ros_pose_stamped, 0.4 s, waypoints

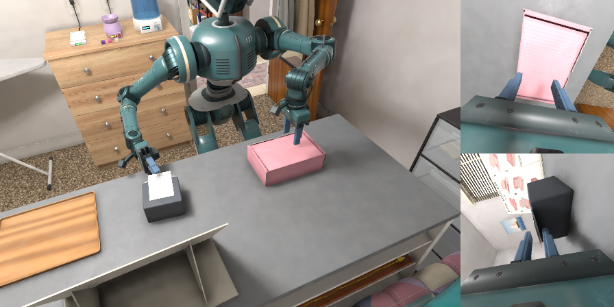R 396 -456 77, 99 13 -5, -6 1 -100, 22. L 530 -5 157, 0 0 -100, -99 12 0, 60. Base. Camera 1166 -550 805, -67 33 -66, 46 89 -3
right_pose: {position: {x: 0.3958, y: -0.4558, z: 0.0767}, orientation: {x: -0.541, y: 0.484, z: -0.450, w: 0.520}}
right_gripper: {position: 0.0218}
left_pose: {position: {x: 0.5295, y: -0.0054, z: 0.1567}, orientation: {x: -0.665, y: 0.747, z: -0.001, w: 0.002}}
left_gripper: {position: 0.0596}
base: {forward: 0.0000, left: 0.0000, turn_left: 0.000}

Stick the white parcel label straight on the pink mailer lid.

right_pose: {position: {x: 0.3968, y: -0.4555, z: 0.0766}, orientation: {x: -0.539, y: 0.486, z: -0.452, w: 0.518}}
right_gripper: {position: 0.0148}
left_pose: {position: {x: 0.5295, y: -0.0056, z: 0.1566}, orientation: {x: -0.665, y: 0.747, z: 0.000, w: 0.001}}
